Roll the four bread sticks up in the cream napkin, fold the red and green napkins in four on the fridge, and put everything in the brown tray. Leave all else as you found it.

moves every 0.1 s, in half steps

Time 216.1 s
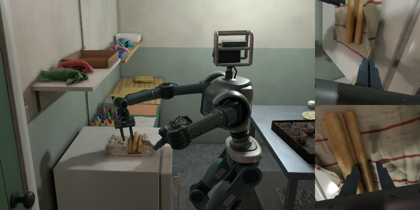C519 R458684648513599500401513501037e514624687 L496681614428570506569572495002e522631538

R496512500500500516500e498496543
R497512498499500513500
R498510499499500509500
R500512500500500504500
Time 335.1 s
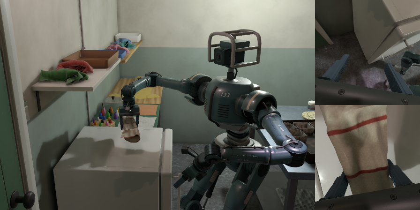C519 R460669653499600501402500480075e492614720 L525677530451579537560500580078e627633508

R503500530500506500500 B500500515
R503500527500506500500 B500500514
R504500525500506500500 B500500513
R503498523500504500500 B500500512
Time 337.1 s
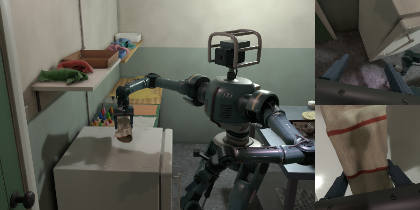C519 R451671658500600501401500487075e491617720 L535677524448579533554500584078e639633511

R444514525500512500500
R443514522500512500500
R444516520500512500500
R442516519500512500500
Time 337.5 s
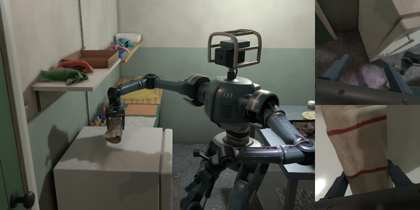C519 R438675663500600500400500496075e489617718 L535677524448579533554500584078e639633511

R440518516500510500500
R435520515500508500500
R433522516500508500500
R434522514499510502500e478502459
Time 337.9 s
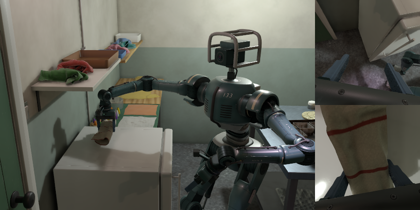C519 R424679667501600500400501503075e485619711 L535677524448579533554500584078e639633511

R436522514499510502500e478504455
R447524511500508500500e481506454
R461524507502508501500
R475520504
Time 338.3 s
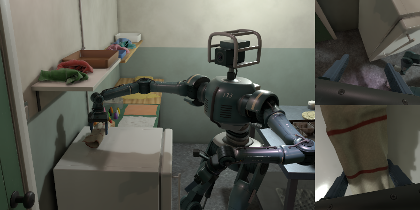C519 R414684669500600500400500509075e481620701 L534677524448579533554500584078e639633511

R486518504
R492518502
R493518500
R494518499
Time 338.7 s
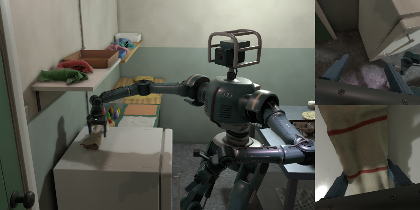C519 R412688669500600500400500509075e480622698 L535677524448579533554500584078e639633511

R497516501
R499512502
R500508500
hold
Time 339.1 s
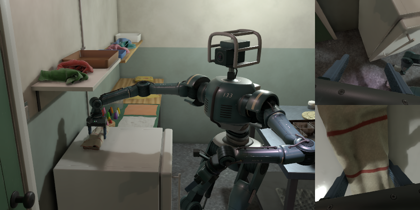C519 R412691669500600500400500509075e480623697 L535677524448579533554500584078e639633511

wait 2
R500502500
R500504500498500499508
hold
R497502501
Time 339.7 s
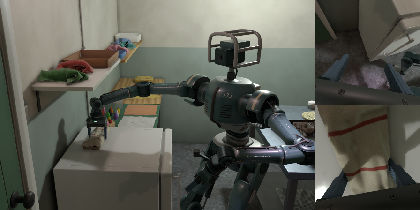C519 R412691669500600500400500509083e480623697 L535677524448579533554500584078e639633511

hold
R500500500
hold
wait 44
R500500500500500500512
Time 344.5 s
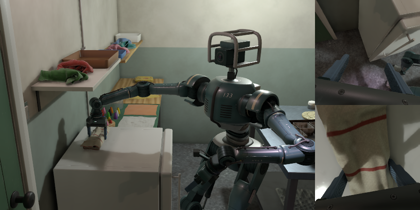C519 R412691669500600500400500509083e480623697 L535677524448579533554500584078e639633511

R498500499
R497500501500500500519
R496498500
R495496501500500500507
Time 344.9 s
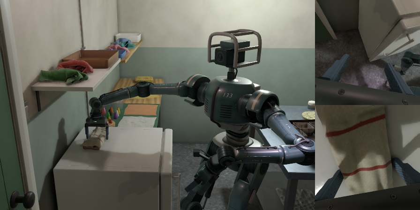C519 R411691669500600500400500509107e480623696 L535677524448579533554500584078e639633511

R496490500
R497480501
R500464500
R502452501
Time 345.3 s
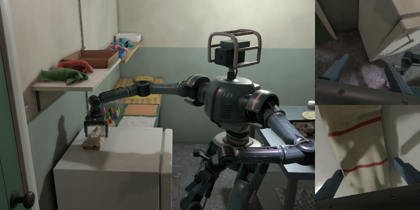C519 R411687669500600500400500509110e480622696 L535677524448579533554500584078e639633511

R500448500
R502452501
R510456499
R520462498
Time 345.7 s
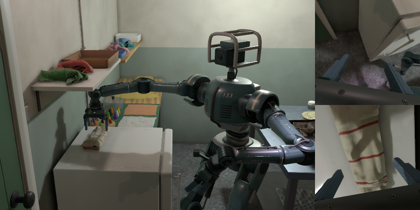C519 R412676669500600500400500509110e480618698 L535677524448579533554500584078e639633511

R520472498502500501500
R517482498
R509492496
R503498499
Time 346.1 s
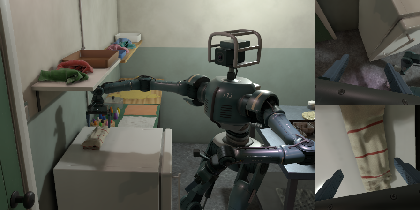C519 R415672668500600500400500509110e482617702 L535677524448579533554500584078e639633511

hold
hold
R524500495500508500497e512492523
R551498493499516502500
R576496489499524502500
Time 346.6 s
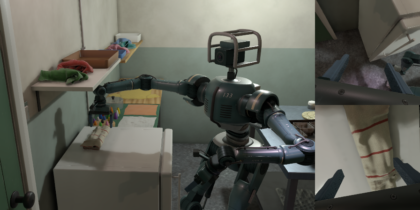C519 R420672668499600500401499515107e484616707 L535677524448579533554500584078e639633511

R589496487499528502497
R592494485498530503500
R592492485498532503497
R588486484498534503500
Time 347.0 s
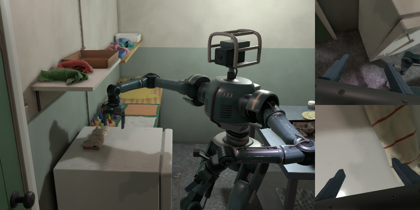C519 R440671664496600500407497536101e491616720 L535677524448579533554500584078e639633511

R581482485498536503497
R576474484496536502500
R576466482496536502497
R574458481496536502500
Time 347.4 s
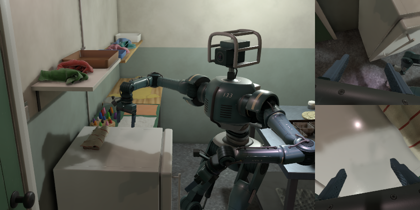C519 R456666661493600500420495560095e495617726 L535677524448579533554500584078e639633511

R567456481499536502497
R551462484499528502500
R533472487497518501497
R515486495498510499500
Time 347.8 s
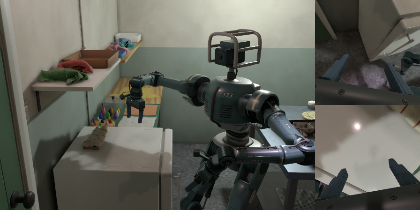C519 R468658657491600500434494575089e496616727 L535677524448579533554500584078e639633511

hold
R500500500
hold
R500498500
R500492500e500488500 L500492500e500492500
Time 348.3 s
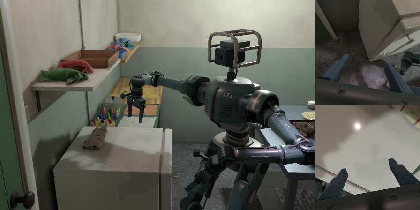C519 R468657657492600500435495576089e496616727 L535677524448579533554500584078e639633511

R500478500e500472500 L500476500e500478500
R500462500e500460500 L500462500e500462500
R500450500e498454499 L500450500e500454500
R500442500e499452497 L500442500e500450500
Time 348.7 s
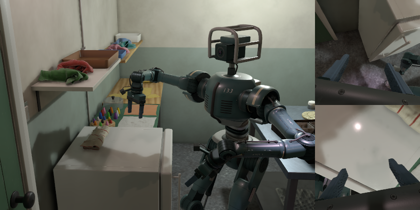C519 R468649657492600500435495576089e496608727 L535669524448579533554500584078e639626511

R500448500e498454499 L500448500e500452500
R500456500e500454500 L500454500e500454500
R500458500e500454500 L500458500e500456500
R500456500e500456500 L500458500e500456500
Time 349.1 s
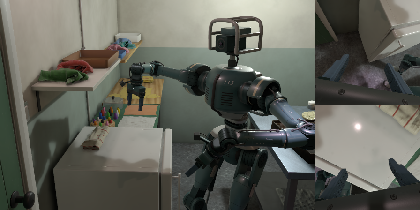C519 R468638657492600500435495576089e496598727 L535658524448579533554500584078e639616511

R500460500e500456500 L500460500e500456500
R500470500e502458501 L500468500e500460500
R500484500e502476501 L500486500e502478501
hold
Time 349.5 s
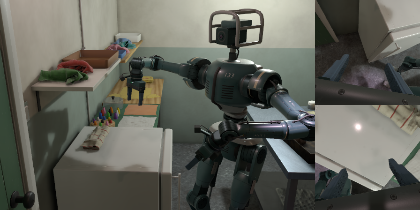C519 R468632657492600500435495576089e496590727 L535652524448579533554500584078e639608511

hold
hold
hold
R499478497499508502500
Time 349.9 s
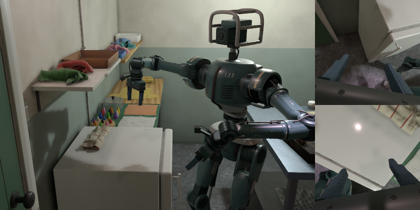C519 R468632657492600500435495576089e496590727 L535652524448579533554500584078e639608511

R498452492498516503500
R497428489497524505500
R496412486495530504500
R496404486494534506500
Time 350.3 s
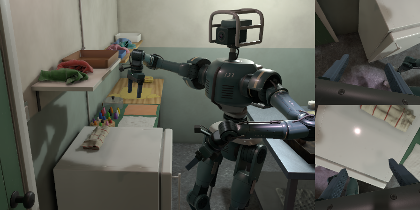C519 R468618655489599499449495586089e493587723 L535652524448579533554500584078e639608511

R496406486496534507500
R496408486497532505500
R496410486495530504500e489452471
R493406489495526504500e504426477
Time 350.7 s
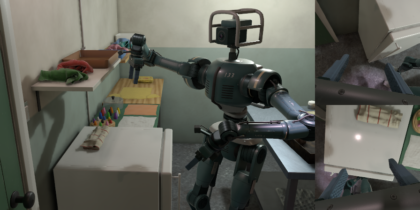C519 R467598652484599499471496596089e490579716 L534652524448579533554500584078e639608511

R486404492497520505500e516414481
R479404492498516503500e519416476
R472406493496516502500e521420473
R463414492496514502500e518432469
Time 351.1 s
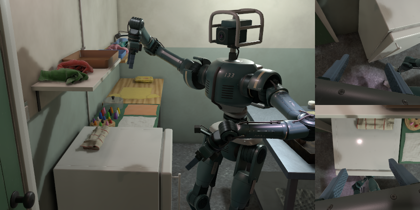C519 R463577650482598499485498599089e493561711 L535652524448579533554500584078e639608511

R457424491497512505500e515440462
R442434492e508450454
R429444491500502504500e502460445
R432462493
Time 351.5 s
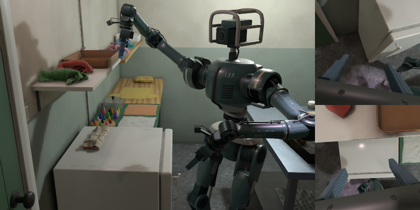C519 R451562648480598498490500600089e495550701 L535652524448579533554500584078e639608511

R446476496
R470488499
hold
R498500499
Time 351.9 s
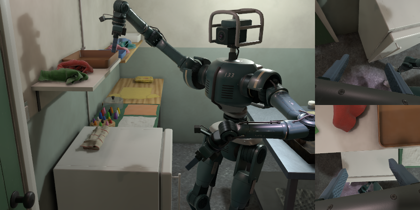C519 R444559648479598499490499600089e495548695 L535652524448579533554500584078e639608511

hold
R498502499499500502497
R490506489500502504496
R480510479499508509500
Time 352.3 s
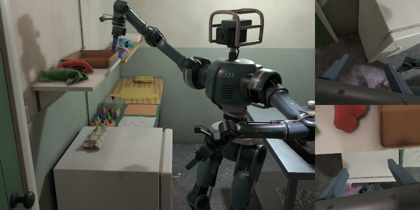C519 R443560647478597498491500600085e495548695 L535652524448579533554500584078e639608511

R469518466501512514500
R461522456501514519497
R456524453501516522500
R456524453501518522497e496496467
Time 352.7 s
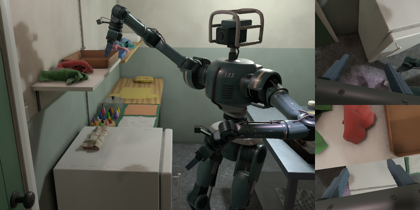C519 R435564639466594502502498600082e493549690 L535652524448579533554500584078e639608511

R455524450499518522500
R458522452499516522497
R466520464500512516500
R476512474500508512500
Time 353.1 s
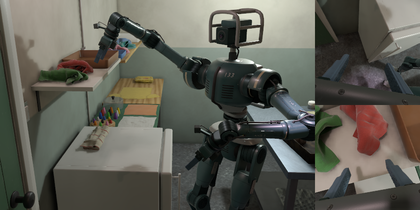C519 R426569629453588507514499599076e491549682 L535652524448579533554500584078e639608511

R486506487500506507500
hold
R500500500
hold
hold
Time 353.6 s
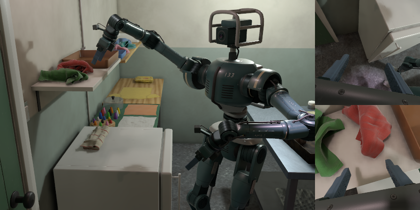C519 R424569627450586509517500599076e491549680 L535652524448579533554500584078e639608511

R496502507
R489506515499500497497
R483512520
R481514524499500495497
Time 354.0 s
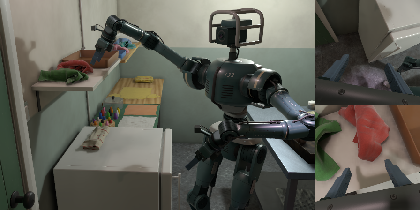C519 R422571631452587508517500599070e490550681 L535652524448579533554500584078e639608511

R480514523
R482514519500500496497
R485516514499500497500
R487516506499498497500
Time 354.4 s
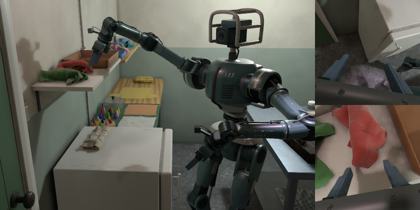C519 R418575635454589508516500599067e489552683 L535652524448579533554500584078e639608511

R486516504
R487516502e499502497
R489516503
R490516501
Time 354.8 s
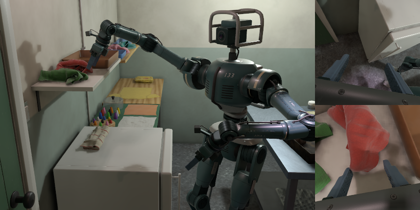C519 R416578635455589508516500599067e488553682 L535652524448579533554500584078e639608511

R492518502
R494518503
R495514501
R497510501
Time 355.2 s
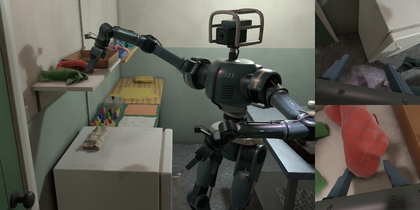C519 R414581635455589508516500599067e488555683 L535652524448579533554500584078e639608511

hold
hold
hold
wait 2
R505500499500500500492
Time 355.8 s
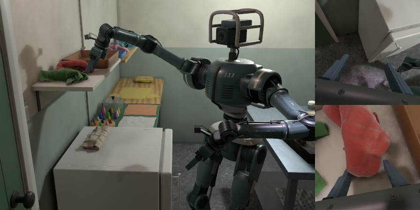C519 R414582635455589508516500599067e487555683 L535652524448579533554500584078e639608511

R508500498
R507500500500500500492
R504500500500500500493
hold
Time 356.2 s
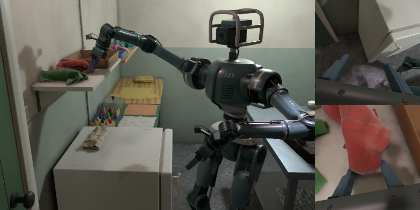C519 R416582635455589508516500599052e488555684 L535652524448579533554500584078e639608511

hold
hold
R500500500500500500494
hold
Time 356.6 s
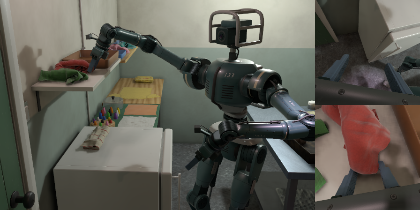C519 R416582635455589508516500599046e488555684 L535652524448579533554500584078e639608511

hold
hold
R500500500500500500495
hold
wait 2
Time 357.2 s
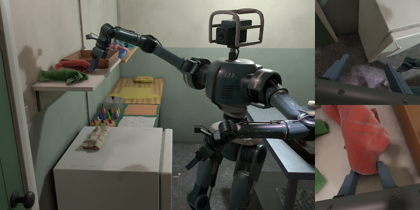C519 R416582635455589508516500599041e488555684 L535652524448579533554500584078e639608511

R500500500500500500495
hold
hold
hold
R500500500500500500494
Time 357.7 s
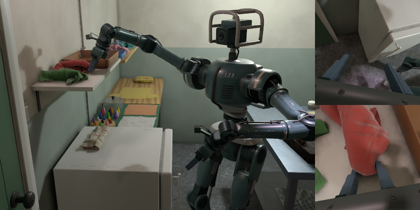C519 R416582635455589508516500599032e488555684 L535652524448579533554500584078e639608511

hold
hold
hold
R500500500500500500495
hold
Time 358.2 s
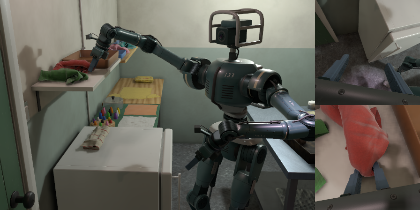C519 R416582635455589508516500599025e488555684 L535652524448579533554500584078e639608511

hold
hold
R500500500500500500495
hold
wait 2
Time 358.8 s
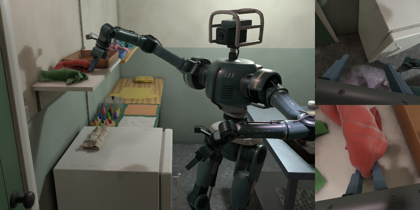C519 R416582635455589508516500599020e488555684 L535652524448579533554500584078e639608511

R500500500500500500495
hold
hold
hold
R500500500500500500495
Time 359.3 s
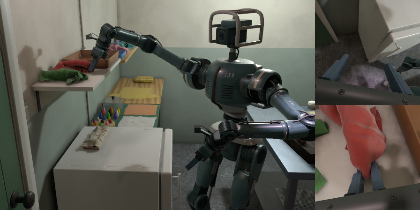C519 R416582635455589508516500599015e488555684 L535652524448579533554500584078e639608511

hold
R500500500500500500497
hold
hold
